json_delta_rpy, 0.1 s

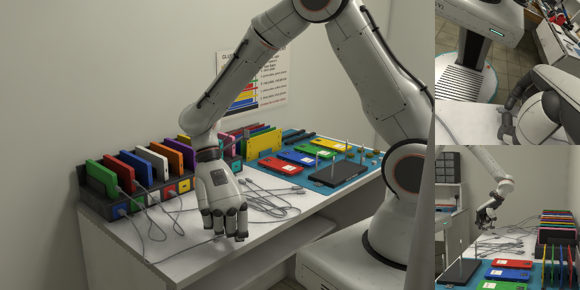R 399 181 23, 7 -13 -99, -96 27 -11, 0, tips 24 52 154, 27 79 157, 9 64 89, -14 60 80, -31 59 72. Base. Camera -317 684 572, 79 -51 -34, -55 -84 -2

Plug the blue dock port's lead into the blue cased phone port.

{"arm": {"position": {"x": 3.7, "y": 0.8, "z": 5.2}, "rotation": {"roll": -0.4, "pitch": -2.2, "yaw": 3.3}}}
